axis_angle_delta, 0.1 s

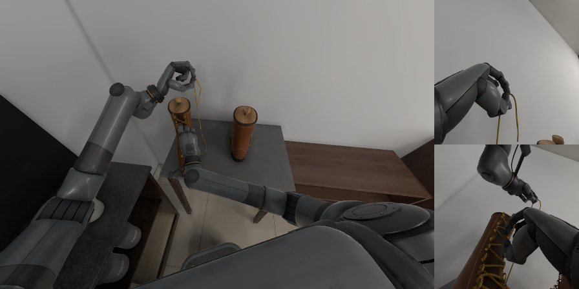R 602 -2 177, 96 -1 -29, 28 -9 95, 2, tips 17 33 108, 25 59 109, 6 44 75, -13 40 66. L 632 -84 395, -4 -98 -19, -52 18 -83, 0, tips 17 -39 108, 24 -50 108, 6 -44 65, -13 -42 58. Base. Camera 125 -21 628, 62 -17 -76, -27 -96 0

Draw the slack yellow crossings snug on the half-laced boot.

right position: 0.5 -0.1 -0.3; rotation: 0.89 -0.09 -0.44 1.7; gripper: 0.2; thumb: 0.0 0.0 0.0; index: 0.0 0.0 0.0; middle: 0.0 0.0 0.0; ring: 0.0 0.0 0.0
left position: 0.0 0.0 0.0; thumb: 0.1 -0.5 -0.2; index: 0.0 0.4 -0.3; middle: 0.0 0.0 0.0; ring: 0.0 0.0 0.0
base: 0.0 0.0 0.0
